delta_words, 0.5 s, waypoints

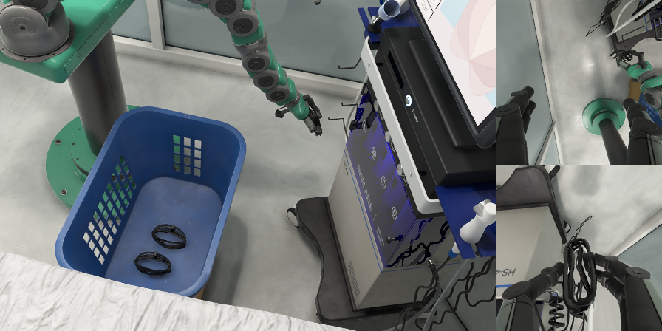R 294 1320 1087, 64 77 6, -10 1 99, 35, tips 0 -29 145, 12 26 146, -12 20 145. L 279 975 1334, 0 100 0, -32 0 -95, 126, tips 0 75 145, 12 -74 147, -12 -74 147. Camera 1779, 4 82 57, 100 -5 0

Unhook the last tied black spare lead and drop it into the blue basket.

R left 25 up 34 near 17 tipaway 0 close 15t500507499i500491498m500498499 L right 0
